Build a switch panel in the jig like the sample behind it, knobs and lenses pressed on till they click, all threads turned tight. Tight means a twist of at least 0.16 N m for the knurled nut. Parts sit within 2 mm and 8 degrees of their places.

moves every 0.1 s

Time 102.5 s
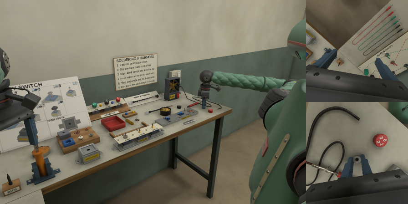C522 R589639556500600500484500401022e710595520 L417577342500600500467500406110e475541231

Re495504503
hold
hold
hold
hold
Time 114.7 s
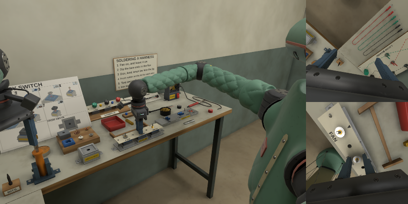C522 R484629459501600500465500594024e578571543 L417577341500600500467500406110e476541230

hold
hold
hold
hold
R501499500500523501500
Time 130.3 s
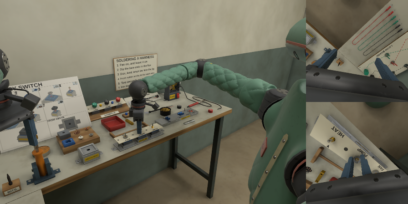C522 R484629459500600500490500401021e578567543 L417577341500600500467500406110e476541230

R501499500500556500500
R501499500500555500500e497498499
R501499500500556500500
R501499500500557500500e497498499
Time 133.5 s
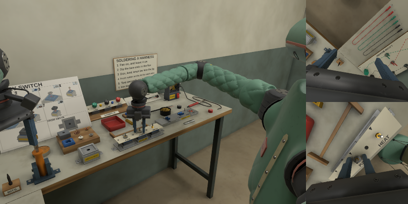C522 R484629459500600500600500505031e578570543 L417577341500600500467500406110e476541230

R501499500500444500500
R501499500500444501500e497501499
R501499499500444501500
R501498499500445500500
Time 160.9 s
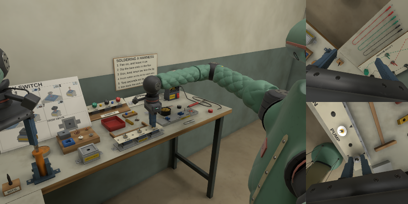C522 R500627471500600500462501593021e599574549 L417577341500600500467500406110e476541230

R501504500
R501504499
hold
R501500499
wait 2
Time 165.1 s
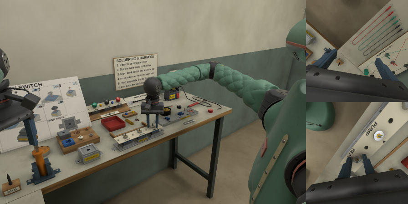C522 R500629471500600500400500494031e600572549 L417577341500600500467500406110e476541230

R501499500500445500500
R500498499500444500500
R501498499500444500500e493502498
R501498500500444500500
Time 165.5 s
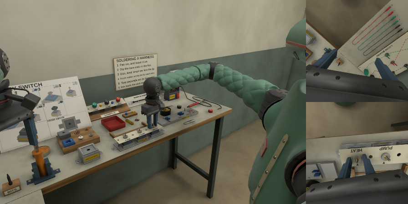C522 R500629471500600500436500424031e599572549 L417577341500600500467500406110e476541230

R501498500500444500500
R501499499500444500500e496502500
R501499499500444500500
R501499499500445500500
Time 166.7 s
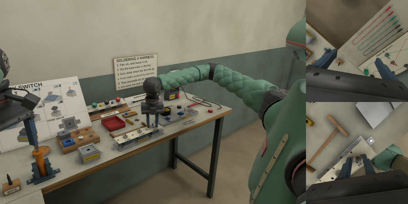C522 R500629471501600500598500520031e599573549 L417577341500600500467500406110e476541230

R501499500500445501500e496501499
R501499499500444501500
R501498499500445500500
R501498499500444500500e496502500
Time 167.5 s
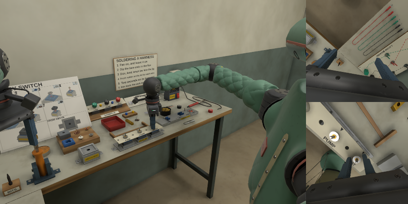C522 R500629471501600500482500598031e599574549 L417577341500600500467500406110e476541230

R501498500500486501500
R501498500500494500500
R501499499500498500500
hold
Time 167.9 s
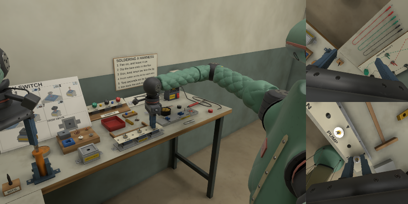C522 R500629471500600500469500595020e599574549 L417577341500600500467500406110e476541230

hold
hold
hold
R501499500500523500500
R501499500500546500500
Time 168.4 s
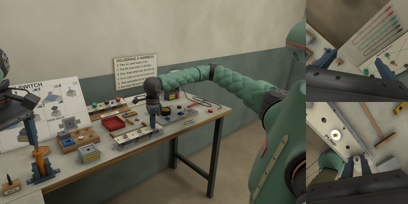C522 R500629471500600500492500600020e600574549 L417577341500600500467500406110e476541231

R501499500500555500500e494499498
R501499499500555500500
R501499499500556500500
R501499500500556500500e495501499
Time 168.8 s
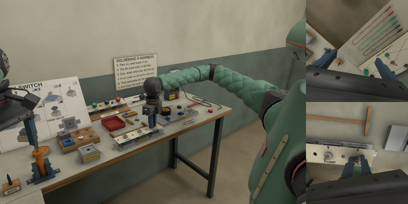C522 R500629471500600500567500574020e600574549 L417577341500600500467500406110e476541230

R501499500500556500500
R501499500500555500500e494498498
R501499500500556500500
R501499500500555499500
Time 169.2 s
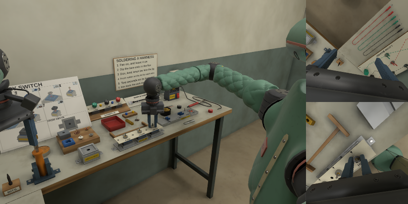C522 R500629471500600500600500501020e600573549 L417577341500600500467500406110e476541230

R501499500500555500500e495500499
R501499500500556500500
R501499500500556500500e494498498
R501499500500556500500
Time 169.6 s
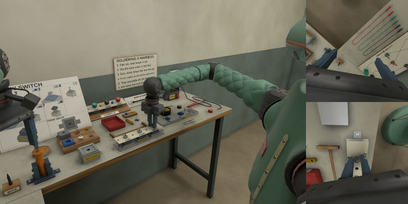C522 R500629471500600500569500428020e599573549 L417577341500600500467500406110e476541230

R501499500500557500500
R501499500500556500500e495499499
R501499500500556500500
R501499499500556500500
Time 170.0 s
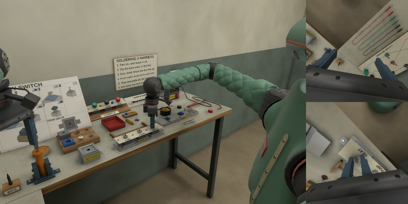C522 R500629471500600500494500400020e599572549 L417577341500600500467500406110e475540230

R501499499500556500500e495499499
R501499500500556500500
R501499500500557500500
R501499499500556500500e495500499
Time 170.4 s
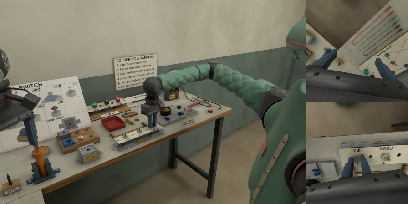C522 R500629471500600500422500438020e599572549 L417577341500600500467500406110e476541230

R501499499500555500500
R501499499500555500500e497498500
R501499499500555500500
R501499499500553500500
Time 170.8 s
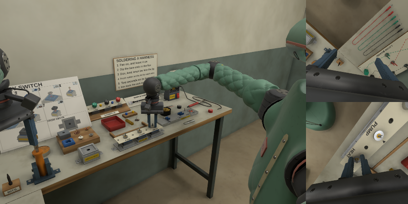C522 R500629471500600500401500513020e599571549 L417577341500600500467500406110e476541230

R501499499500541500500
R501499499500527500511e497498500
R501499499500513500500
hold
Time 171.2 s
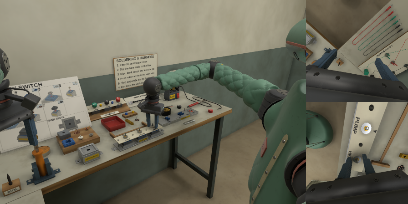C522 R500629471500600500411500546031e599571549 L417577341500600500467500406110e476541230

hold
R501498500500496500500
R501498500500477500500
R501498500500457501500
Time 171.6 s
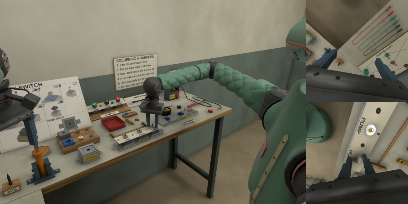C522 R500629471500600500403500525031e599571549 L417577341500600500467500406110e476541230

R501499500500447501500e496502499
R501499500500444500500
R500498499500445500500
R501499499500445500500e493502498
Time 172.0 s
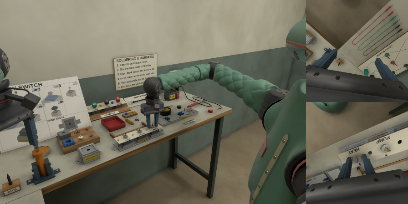C522 R500629471500600500416500446031e600572549 L417577341500600500467500406110e476541230

R501499499500444500500
R501498500500444500500
R501499500500444500500e495501499
R501499500500445500500
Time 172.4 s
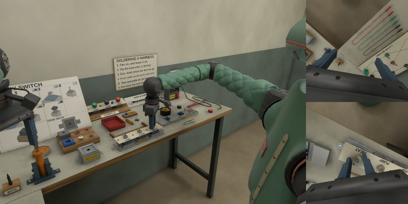C522 R500629471500600500482500402031e600572549 L417577341500600500467500406110e476541230

R501498499500445500500
R501499499500445500500e496502500
R501499499500445501500
R501498500500444501500
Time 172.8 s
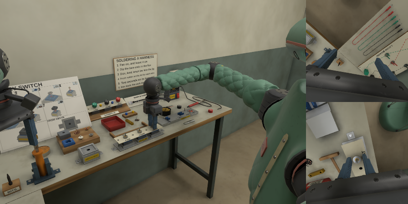C522 R500629471500600500560500420031e600573549 L417577341500600500467500406110e476541230

R501498500500445500500e495501499
R500499500500444500500
R500499499500444500500
R501499499500444500500e496502500
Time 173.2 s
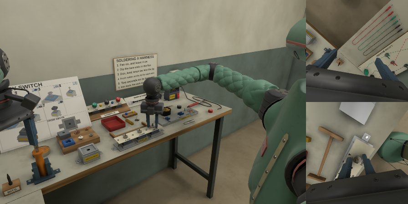C522 R500629471501600499599499489031e599574549 L417577341500600500467500406110e476541230

R501498499500444501500
R501498500500445501500
R501499500500446500500e495500499
R501499499500444500500
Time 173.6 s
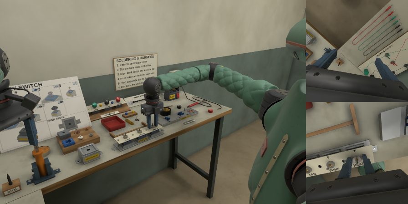C522 R500629471500600499576500565031e600574549 L417577341500600500467500406110e476541230

R501498499500444501500
R501498500500444501500e496502499
R501498500500444500500
R501499499500447500500
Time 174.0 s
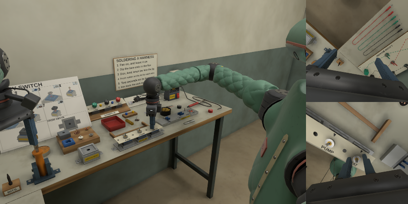C522 R500629471500600500505500600031e600574549 L417577341500600500467500406110e476541230

R500499499500460500500
R501499500500473501469e495499498
R501499500500486501500
R501498499500494500500
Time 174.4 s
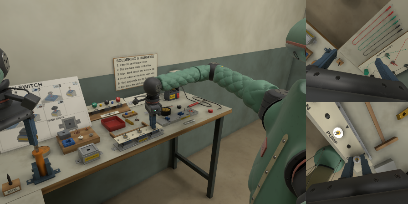C522 R500629471500600500470500595021e600574549 L417577341500600500467500406110e475541230

R501498499500498500500
hold
hold
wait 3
R501499499500523500500
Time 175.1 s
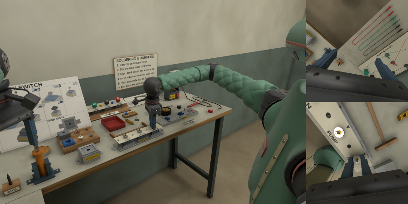C522 R500629471500600500469500595021e600574549 L417577341500600500467500406110e476541230

R501499499500546500500
R501499500500555500500e494500498
R500499500500555500500
R500499500500555500500
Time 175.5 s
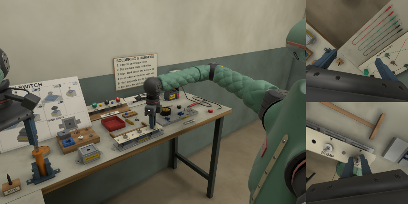C522 R500629471500600500540500592021e600574549 L417577341500600500467500406110e476541230

R501499500500557500500e494499498
R501499499500556500500
R501499499500556500500
R501499500500555500500e495500499
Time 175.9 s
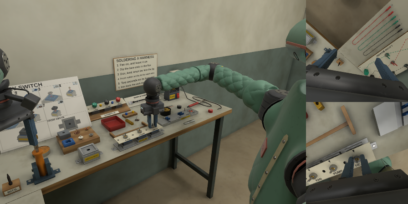C522 R500629471500600500591500541021e599574549 L417577341500600500467500406110e476541231

R501499500500555500500
R501499500500557500500e494498498
R501499500500556500500
R501499500500556500500
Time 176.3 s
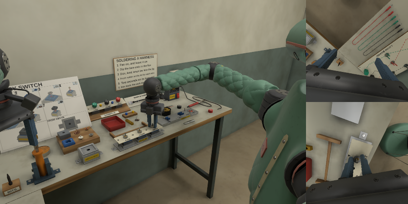C522 R500629471500600500587500451021e599573549 L417577341500600500467500406110e476541230

R501498500500555500500e495499499
R501499500500556500500
R501499499500555500500
R501499499500555500500e495498499
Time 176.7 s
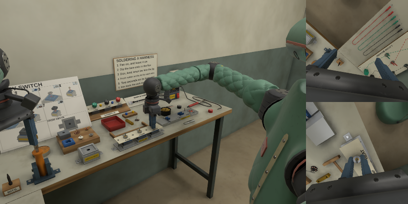C522 R500629471500600500525500403021e599573549 L417577341500600500467500406110e476541230

R501499500500556500500
R501499500500556500500
R501498500500556500500e497500500
R501499499500556500500
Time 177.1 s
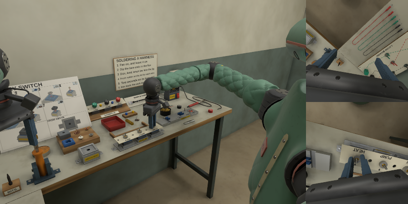C522 R500629471500600500446500416021e599572549 L417577341500600500467500406110e476541230

R501499499500557500500
R501499499500557500500e495500499
R501499499500556500500
R501499499500556500500e497498500
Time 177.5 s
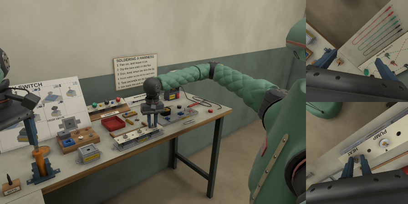C522 R500629471500600500401500483021e599572549 L417577341500600500467500406110e475540230

R501499499500554500500
R501498499500540500500
R501499499500526500511
R501499499500512500500
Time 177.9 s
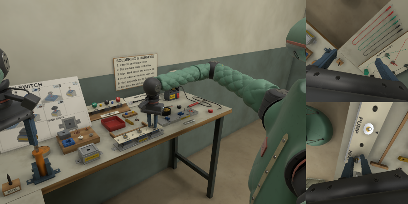C522 R500629471500600500409500542021e599571549 L417577341500600500467500406110e476541230

R501498499500504500500
hold
R501499500500496500500
R501499500500477500500e497499500
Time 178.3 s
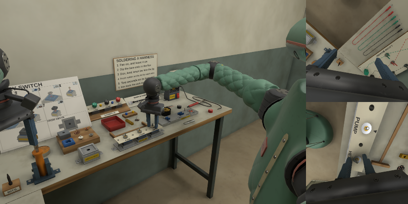C522 R500629471500600500410500544032e599571549 L417577341500600500467500406110e476541230

R501499500500457500500
R500498499500446501500
R500499499500444500500e494502499
R501499500500445500500
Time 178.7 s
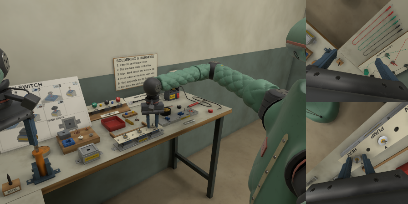C522 R500629471500600500404500473032e599572549 L417577341500600500467500406110e476541230

R501498500500446500500
R501498500500444500500e495502499
R501499499500444500500
R501499499500445500500e495500499
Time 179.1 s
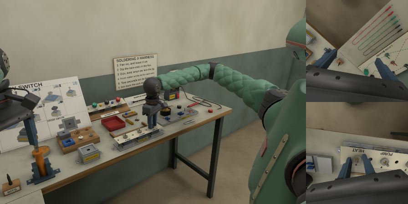C522 R500629471500600500453500412032e599572549 L417577341500600500467500406110e476541230

R501499499500444500500
R501498500500445500500
R501498500500444500500e495501499
R501499500500446500500
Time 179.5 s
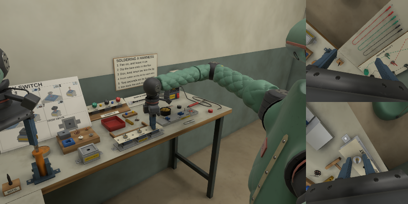C522 R500629471500600500523500403032e600572549 L417577341500600500467500406110e476541230

R501499499500446501500
R501499499500445500500e496503500
R501498500500444500500
R500498500500445500500
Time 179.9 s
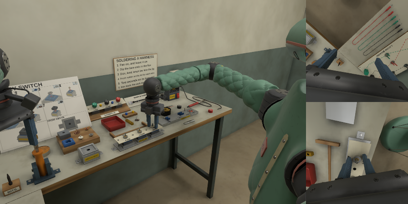C522 R500629471500600500591500459032e600573549 L417577341500600500467500406110e476541230

R501499499500444500500e496501500
R501499499500445501500
R501498499500445501500
R501499500500444500500e495503499
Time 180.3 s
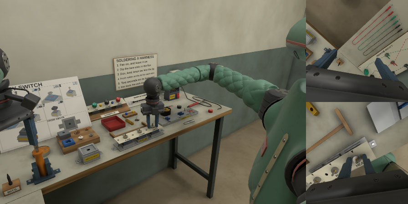C522 R500629471500600500592500540032e600574549 L417577341500600500467500406110e475541230

R500498500500445500500
R500498499500444500500e494501499
R501499499500445500500
R501499499500445501500e496500499
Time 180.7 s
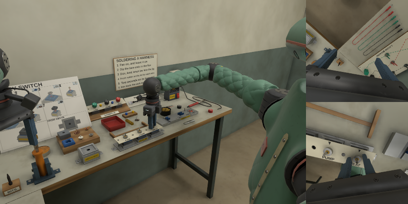C522 R500629471501600500534500594032e599574549 L417577341500600500467500406110e475540230

R501499500500448501500
R501498500500461500500
R501498500500474500469
R501499499500486500500
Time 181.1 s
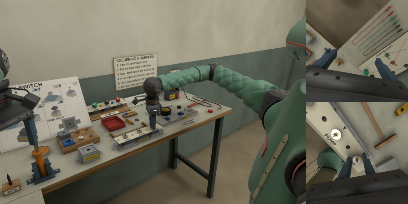C522 R500629471500600500475500597032e599575549 L417577341500600500467500406110e476541230

R501499499500494500500
hold
R501499500500499500500
hold
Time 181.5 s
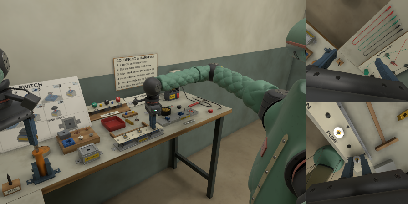C522 R500629471500600500469500595021e599575549 L417577341500600500467500406110e476541230

hold
hold
hold
R501499499500523500500e495500499
R501499499500546500500
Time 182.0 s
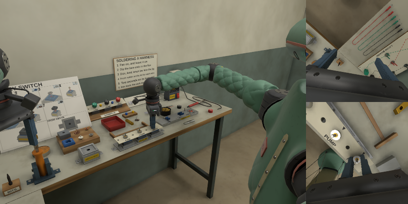C522 R500629471500600500491500600021e599575549 L417577341500600500467500406110e476541230

R501499499500555500500e495500499
R501499500500556500500
R501499500500556500500e496498499
R501499500500555500500
